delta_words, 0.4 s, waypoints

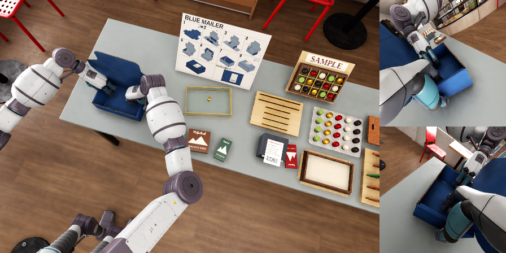R -224 1108 456, 11 99 -5, -94 12 32, 60, tips 21 17 153, 30 98 154, 6 99 154. L -413 1109 525, 7 100 -3, -95 7 30, 24, tips 21 -36 152, 29 -80 155, 6 -82 154. Base. Camera 1936, 2 96 29, 100 -2 0

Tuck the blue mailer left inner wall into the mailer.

R down 1 tipaway 0 close 1t500500500i500500500m500500500 L left 4 away 2 tipnear 1 tipright 3 close 17t502488498i500512497m500506499 B500500500
